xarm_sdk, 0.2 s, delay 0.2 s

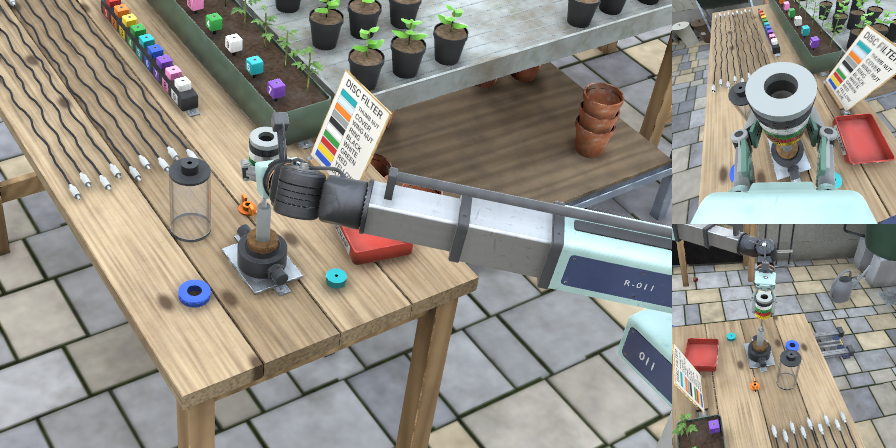R 521 -644 236, -23 -85 -47, -97 26 0, 53. Base. Camera 1253 625 1421, -43 -61 -67, -85 52 7
arm.set_servo_cartesian([521.3, -644.2, 236.1, -179.6, -61.8, -105.3])
arm.set_gripper_position(473)
base.move(0.0, 0.0, 0.0)

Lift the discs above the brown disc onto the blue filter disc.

arm.set_servo_cartesian([562.0, -633.3, 235.4, -180.4, -62.1, -103.9])
arm.set_gripper_position(386)
